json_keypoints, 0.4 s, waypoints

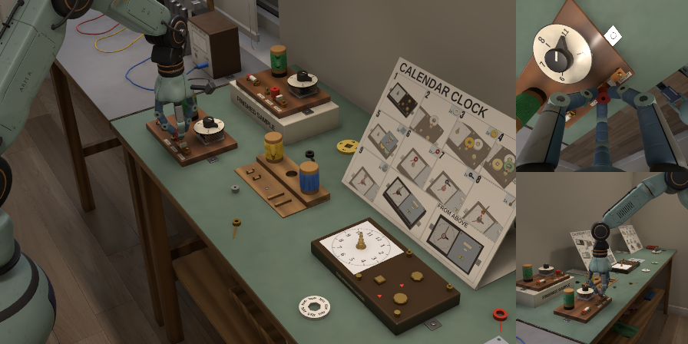R 465 247 66, -1 -2 -100, -97 -26 1, 16, tips 0 -15 146, 15 9 147, -13 8 146. Camera -102 -1228 979, 38 74 -56, 87 -50 -6
{"arm": {"points": [466.3, 248.8, 185.6, 482.4, 251.6, 65.4, 447.6, 242.3, 65.9], "thumb": [0.0, -14.7, 146.1], "index": [15.5, 8.9, 146.5], "middle": [-13.5, 7.8, 146.4]}}

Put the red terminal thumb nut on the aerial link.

{"arm": {"points": [465.6, 247.9, 174.6, 475.4, 247.3, 54.6, 454.4, 246.4, 54.7], "thumb": [0.0, -4.7, 141.7], "index": [1.1, 0.8, 139.1], "middle": [0.4, 0.8, 138.5]}}
